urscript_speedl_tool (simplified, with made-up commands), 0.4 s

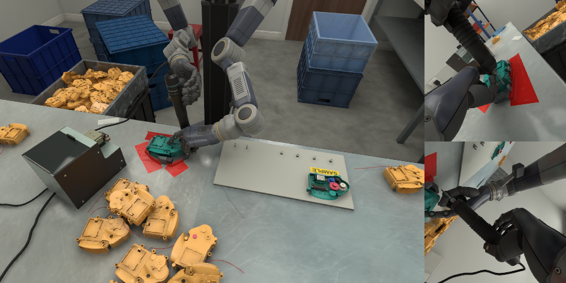R -97 419 591, -38 4 -92, 92 6 -38, 31, tips 22 26 124, 21 73 125, 4 71 125, -12 69 121, -28 69 109. L -76 592 544, -37 93 1, 93 37 -3, 0, tips 32 -78 95, 29 -110 121, 5 -40 64, -10 -37 59, -22 -37 54. Base. Camera 611, 0 71 70, 100 0 0

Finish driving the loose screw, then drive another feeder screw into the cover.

right: speedl(in_tool([0.000, 0.000, 0.000, 0.00, 0.00, 0.00]), a=5)
right: rq_move(213)
right: set_thumb([-0.007, 0.000, 0.000])
right: set_index([0.000, 0.000, 0.000])
right: set_middle([0.000, 0.000, 0.000])
right: set_ring([-0.001, -0.004, 0.001])
right: set_little([0.000, 0.000, 0.000])
left: speedl(in_tool([0.000, 0.000, 0.000, 0.00, 0.00, 0.00]), a=5)
left: rq_move(255)
left: set_thumb([0.000, 0.000, 0.000])
left: set_index([0.000, 0.000, 0.000])
left: set_middle([0.000, 0.000, 0.000])
left: set_ring([0.000, 0.000, 0.000])
left: set_little([0.000, 0.000, 0.000])
set_base([0.000, 0.000, 0.000])
